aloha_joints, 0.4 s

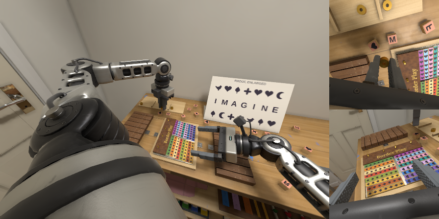R joints 64 1 -82 71 -51 56 -77, 334 220 85, -50 79 -34, 84 54 0, 110. L joints 106 94 -107 107 89 -90 27, 334 474 85, 0 0 -100, 23 -97 0, 18. Torso joints 408. Base. Head 57 38. Camera 87 72 434, 43 66 -62, 84 -54 0
[1.853, 1.642, -1.863, 1.872, 1.547, -1.569, 0.466, 0.16, 1.117, 0.016, -1.425, 1.247, -0.886, 0.970, -1.348, 1.00, 0.408, 0.000, 0.000, 0.000, 0.995, 0.663]

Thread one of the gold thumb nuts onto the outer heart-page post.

[1.827, 1.594, -1.841, 2.015, 1.561, -1.565, 0.924, 0.00, 1.117, 0.016, -1.425, 1.247, -0.887, 0.969, -1.348, 1.00, 0.408, 0.000, 0.000, 0.000, 0.994, 0.663]
